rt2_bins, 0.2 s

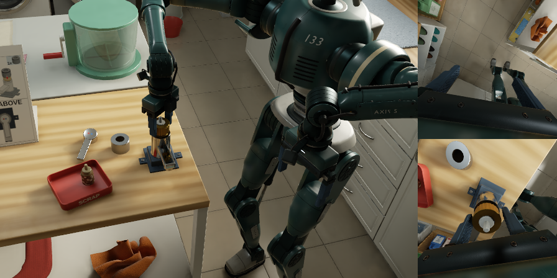R 422 -173 132, 0 0 -100, -93 -37 1, 60. L 346 305 287, 0 0 -100, 0 -100 0, 110. Base. Camera 950 748 1023, -46 -59 -66, -82 56 7

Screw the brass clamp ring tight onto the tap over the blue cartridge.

0 128 128 128 128 128 135 105 128 128 128 128 128 128 0 128 128 128
